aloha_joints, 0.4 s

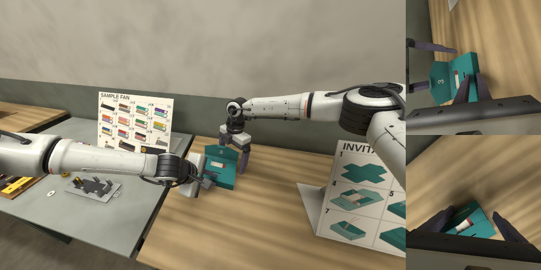R joints 101 33 -117 75 -72 76 107, 533 -237 41, -9 -1 -100, -94 -33 8, 120. L joints 98 11 -118 100 -119 29 -17, 466 -131 39, 29 -57 -77, -70 42 -58, 21. Torso joints 367. Base. Camera 154 -19 502, 78 -18 -59, -22 -97 0
[1.703, 0.190, -2.057, 1.751, -2.078, 0.508, -0.296, 0.16, 1.764, 0.574, -2.050, 1.312, -1.259, 1.334, 1.872, 0.94, 0.367, 0.000, 0.000, 0.000]

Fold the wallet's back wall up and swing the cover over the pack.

[1.699, 0.181, -2.063, 1.734, -2.062, 0.508, -0.302, 0.16, 1.769, 0.584, -2.039, 1.337, -1.234, 1.353, 1.873, 0.93, 0.367, 0.000, 0.000, 0.000]
